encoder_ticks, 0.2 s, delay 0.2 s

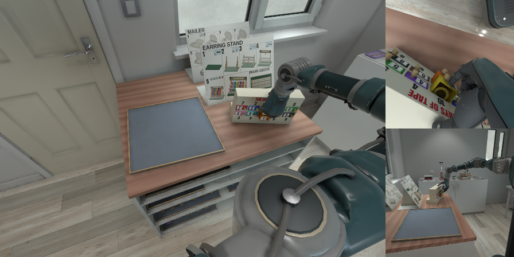R joints 81 122 -95 95 -93 65 28, 209 -702 950, 47 -61 -63, -38 51 -78, 49, tips 15 0 124, 15 83 125, 7 44 75, -10 40 66, -21 39 60. Torso joints 701. Base. Head -50 48. Camera 99 -63 1421, 43 -51 -74, -77 -64 0
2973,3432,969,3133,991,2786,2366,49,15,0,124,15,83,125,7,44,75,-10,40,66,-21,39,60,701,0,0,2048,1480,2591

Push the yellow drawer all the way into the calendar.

2972,3439,964,3144,970,2761,2378,31,16,25,123,15,83,125,7,43,74,-10,40,66,-21,39,59,700,0,0,2048,1480,2591
